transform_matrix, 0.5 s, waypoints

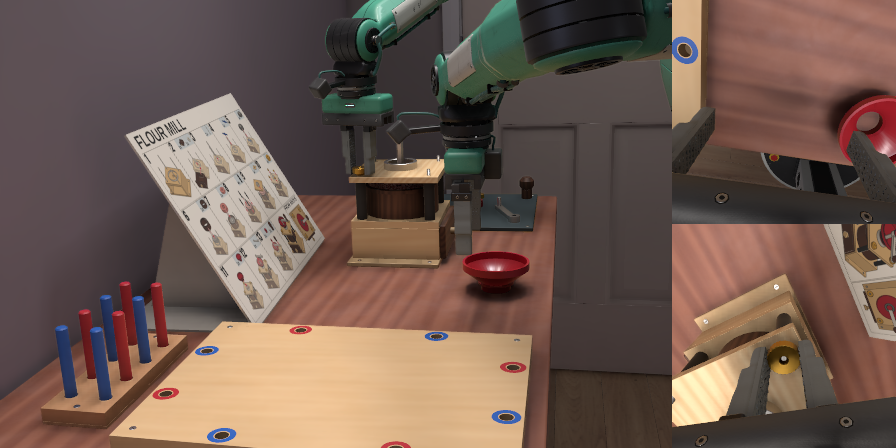R 633 -7 964, 0 0 -100, 96 -28 0, 25. L 428 249 925, 0 0 -100, -1 -100 0, 110. Base. Camera 317 1379 1253, 24 -93 -26, -97 -24 -6
right matrix: 0.278 0.961 0.001 0.633 0.961 -0.278 0.000 -0.007 0.000 0.001 -1.000 0.964; gripper: 0.025
left matrix: 1.000 -0.011 -0.004 0.428 -0.011 -1.000 -0.001 0.249 -0.004 0.001 -1.000 0.925; gripper: 0.110
base: 0.000 0.000 0.000

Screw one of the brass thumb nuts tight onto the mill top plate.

right matrix: -0.617 0.787 -0.002 0.633 0.787 0.617 -0.002 -0.008 -0.001 -0.003 -1.000 0.964; gripper: 0.040
left matrix: 1.000 -0.011 -0.004 0.428 -0.011 -1.000 0.000 0.249 -0.004 0.000 -1.000 0.925
